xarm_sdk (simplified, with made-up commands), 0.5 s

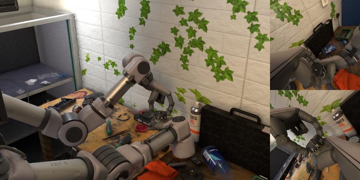R 621 177 852, -46 88 -15, 89 44 -15, 2, tips 28 64 99, 26 107 123, 5 57 121, -11 54 122, -40 102 103. L 654 142 905, -13 -14 -98, -98 19 10, 44, tips 16 -17 124, 23 -76 125, 5 -76 125, -12 -42 56, -28 -39 51. Base. Camera 97 -654 1462, 44 79 -43, 86 -50 -3
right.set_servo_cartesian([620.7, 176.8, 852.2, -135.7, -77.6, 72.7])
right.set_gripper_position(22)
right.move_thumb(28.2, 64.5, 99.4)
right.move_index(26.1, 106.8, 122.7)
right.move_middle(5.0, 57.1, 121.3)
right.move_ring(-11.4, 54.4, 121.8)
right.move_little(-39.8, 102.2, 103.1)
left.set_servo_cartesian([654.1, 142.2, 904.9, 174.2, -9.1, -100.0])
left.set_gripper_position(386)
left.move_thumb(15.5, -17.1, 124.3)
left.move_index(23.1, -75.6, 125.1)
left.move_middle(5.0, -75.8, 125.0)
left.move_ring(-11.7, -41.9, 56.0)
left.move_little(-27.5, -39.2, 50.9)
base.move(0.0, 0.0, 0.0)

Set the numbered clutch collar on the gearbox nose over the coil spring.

right.set_servo_cartesian([621.3, 176.9, 853.5, -135.6, -77.3, 72.9])
right.set_gripper_position(0)
right.move_thumb(28.6, 83.8, 73.7)
right.move_index(26.0, 106.9, 122.6)
right.move_middle(5.0, 49.7, 118.7)
right.move_ring(-11.4, 54.3, 121.8)
right.move_little(-39.7, 101.7, 103.7)
left.set_servo_cartesian([651.0, 143.6, 904.5, 184.9, -10.1, -159.3])
left.set_gripper_position(258)
left.move_thumb(19.1, -53.1, 113.2)
left.move_index(21.1, -56.1, 120.4)
left.move_middle(5.0, -57.5, 119.1)
left.move_ring(-11.5, -41.1, 56.5)
left.move_little(-27.3, -39.3, 50.8)
